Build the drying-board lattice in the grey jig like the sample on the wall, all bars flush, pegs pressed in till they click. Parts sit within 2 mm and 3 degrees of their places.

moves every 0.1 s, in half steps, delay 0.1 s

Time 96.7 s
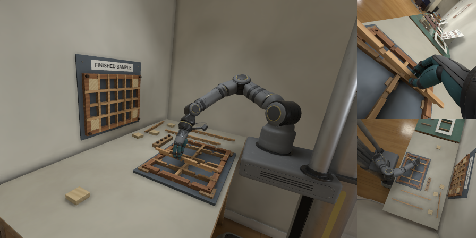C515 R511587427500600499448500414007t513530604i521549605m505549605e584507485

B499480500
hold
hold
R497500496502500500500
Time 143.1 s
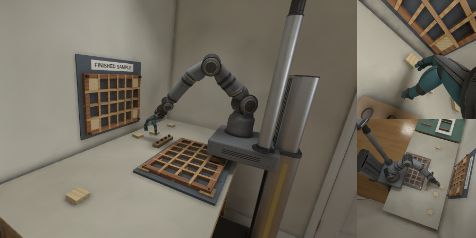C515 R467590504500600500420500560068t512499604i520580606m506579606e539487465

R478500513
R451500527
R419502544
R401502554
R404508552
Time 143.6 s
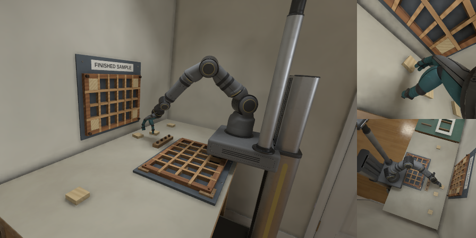C515 R461590507501600500420500560068t512499604i520580606m506579606e536490470

R419512544
R448516530
R470516516
R489512508
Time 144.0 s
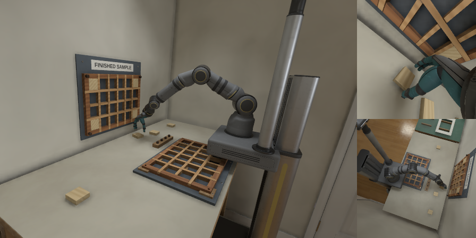C515 R447592515501600500420501560068t512499604i520580606m506579606e530500479

hold
R500502502
hold
hold
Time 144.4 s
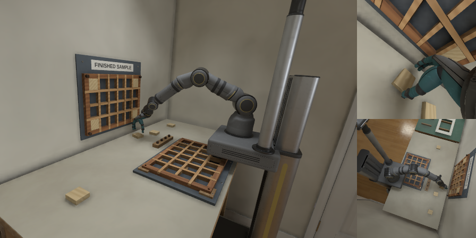C515 R446593515500600500420500560068t512499604i520580606m506579606e529502480

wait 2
R500518500498502500500t500501500
R500536498t500505501i500498500m500498500
R500544498t500502500i500499500
R500538500500502500500t500504500i500496500m500495500
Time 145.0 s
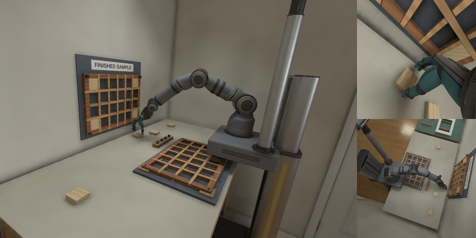C515 R445597515500600499420501561065t513501605i520579606m506578606e529504480

R500524502i500496500
Rt500503500i500496500m500495500
Rt500504500i500496500m500495500
Ri500496500m500495500
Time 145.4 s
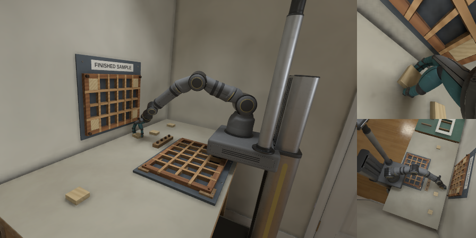C515 R445601515500600499421501561057t513504605i520575606m506573606e527507480

Rt500504500i500496500m500495500
Rt500499500i500496500m500500499
Ri500496500
Rt500502500i500500499m500498500
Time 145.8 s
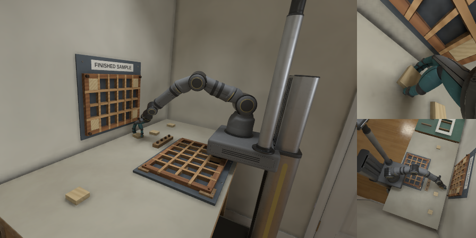C515 R445601515500600500421500561053t513505605i520570606m506571605e527508480

Rt500510500i500498500m500495500
Rt501517499i500495500m500492499
R502486500t501518498i500493500m500492498
R506462497i499492499m500490498
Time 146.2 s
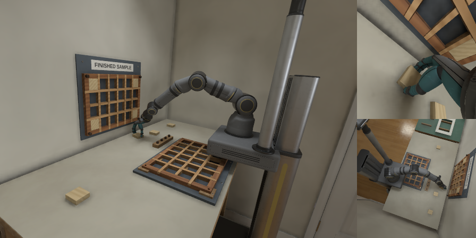C515 R445601515500600500421500561050t513507605i520570605m506570605e527508480

R524444482i499491499
R551440458
R578448434t501517498
R595460418502500500500
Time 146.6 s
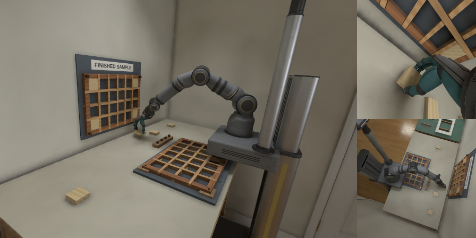C515 R450593511500600500421500561050t513507604i520569605m506569605e530500477

R602472411
R602480405
R599488401
R595494398502500500500
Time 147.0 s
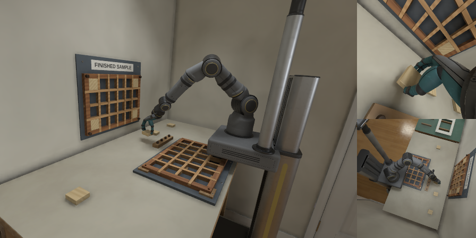C515 R465588497499600501421499561050t513507604i520569605m506569605e539488461

R588498391
R577498384502496500500
R559498376504494499500
R538498369504490499500
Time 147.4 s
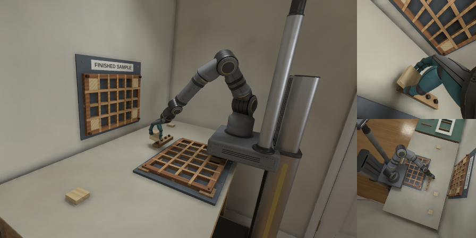C515 R479588479499600501420498560050t513507604i520569605m506569605e550485444

R513500367504488499500
R491500364504486501500
R483500365504484501500
R485500363504484501500
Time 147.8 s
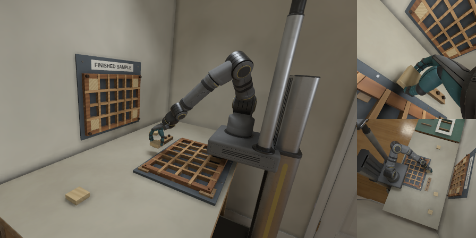C515 R481588457498600504416496554050t513507604i520569605m506569605e559487431

R501500365504484499500e533520463
R524504367502486500500e543518464
R540506381502488502500e550514467
R545508403e550514469
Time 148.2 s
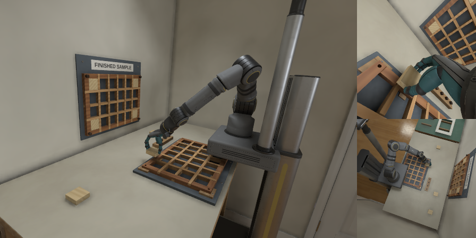C515 R481588435498600506412495547050t513507604i520569605m506569605e565491424

R539510432500494502500
R527512460500496500500
R514512482
hold
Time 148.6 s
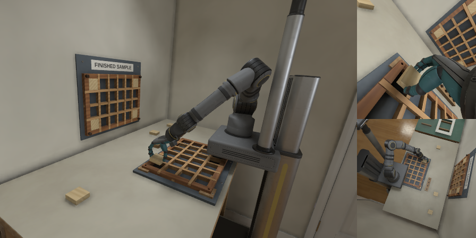C515 R487590424497600507410494544050t513507604i520569605m506569605e572493420

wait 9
R498498502
hold
hold
R499508504502500498500
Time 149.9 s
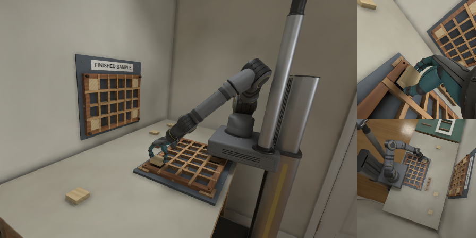C515 R487590424497600507410494544050t513507604i520569605m506569605e572493419

R497514505501500496500
R497516505
R498512502499500496500
R501506496
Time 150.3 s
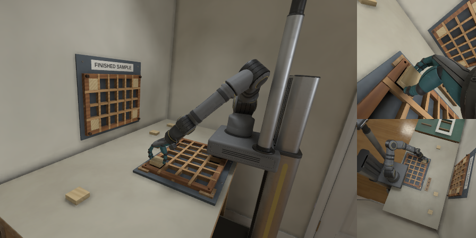C515 R487592424499600508410495544050t513507604i520569605m506569605e571494419

R503502493
R501502494496500499500
R500502500492500497500
R499504506487500496500
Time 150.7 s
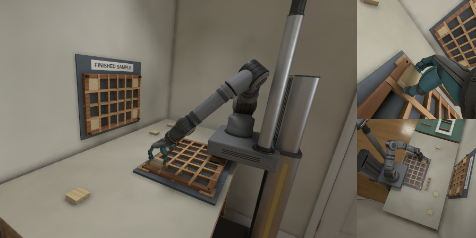C515 R487593423500600507410497544050t513507604i520569605m506569605e570495419

R497506508487500496500
hold
R499502506494500499500
hold
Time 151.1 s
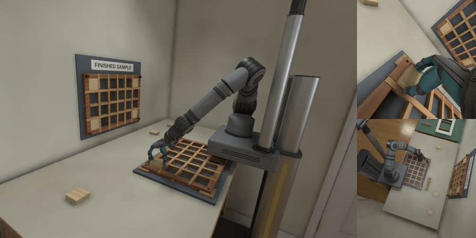C515 R487594423502600501410501544050t513507604i520569605m506569605e568492422

hold
hold
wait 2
R500506502498502498500
R501512504
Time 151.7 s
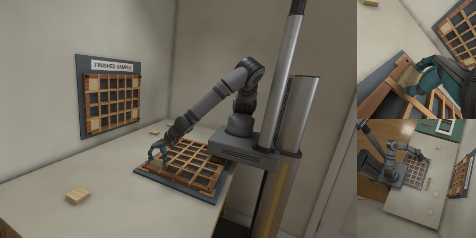C515 R487594424502600500410502544050t513507604i520569605m506569605e567492422

hold
R501506504498500498500
R500504502
hold
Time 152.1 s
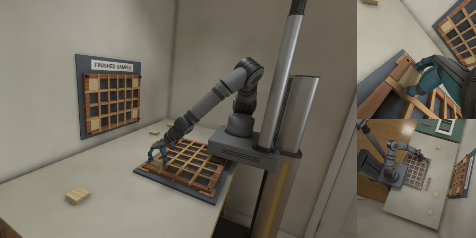C515 R487595424502600499410503544050t513507604i520569605m506569605e566493422

hold
R500504502t500518499i500493500m499491498
Rt500509500i500497500m500495499
R500506502t501500500i501500500m501500500
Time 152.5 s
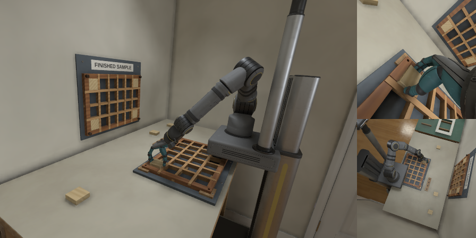C515 R487595424502600498410503544050t513506604i520569605m506569605e566492422

Rt500499500i500501500m500501500
Rt500499500i500502500m500502500
R500502502t500499500i500503500m500503500
R500500502t500498500i500504500m500504500
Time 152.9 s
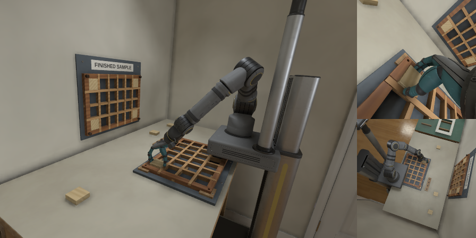C515 R487595424502600498410503544053t513504604i520570605m506570604e566493422

R499488508500502498500t500496500i500508500m500507501
R497470519500506498500t500498500i500509500m500508501
R492462544500514500500i500505500m500505501
R489466576500528500500t500501500i500501500m500501500
